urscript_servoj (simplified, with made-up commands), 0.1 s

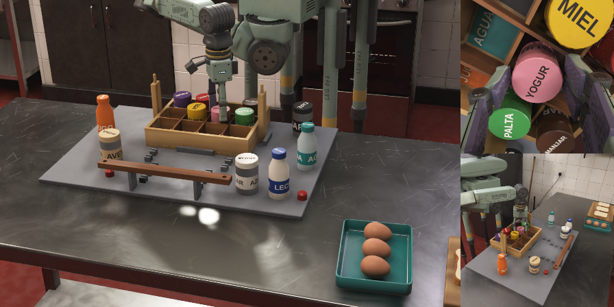R joints 73 112 -63 135 -56 92 113, 515 17 968, 0 0 -100, -71 -71 0, 57. Torso joints 613. Base. Camera 1924 971 1738, -74 -49 -47, -54 84 -3
servoj([1.2699, 1.9494, -1.0975, 2.3546, -0.9786, 1.6115, 1.9769])
rq_move(134)
set_torso([0.613])
set_base([0.000, 0.000, 0.0000])

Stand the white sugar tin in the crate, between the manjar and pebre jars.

servoj([1.2679, 1.9749, -1.0468, 2.3108, -0.9282, 1.6473, 1.9654])
rq_move(115)
